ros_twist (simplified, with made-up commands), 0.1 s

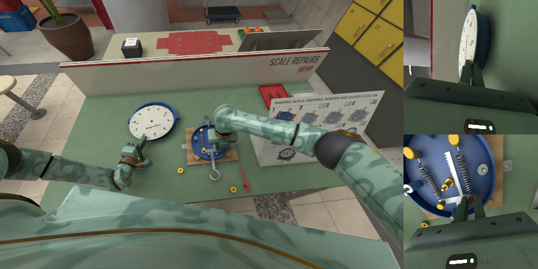R 419 -20 44, 0 0 -100, 26 -97 0, 14. L 403 328 45, 97 0 -25, -24 -1 -97, 4. Base. Head 9 58. Camera 110 11 633, 52 9 -85, 16 -99 0

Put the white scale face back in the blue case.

right_twist: {linear: {x: 0.001, y: 0.002, z: -0.046}, angular: {x: 0.00, y: 0.00, z: 0.00}}
right_gripper: {position: 0.000}
left_twist: {linear: {x: 0.001, y: 0.000, z: 0.043}, angular: {x: 0.02, y: -0.55, z: -0.01}}
left_gripper: {position: 0.000}
cmd_vel: {linear: {x: 0.000, y: 0.000}, angular: {z: 0.00}}
head: {pan: 0.00, tilt: 0.00}
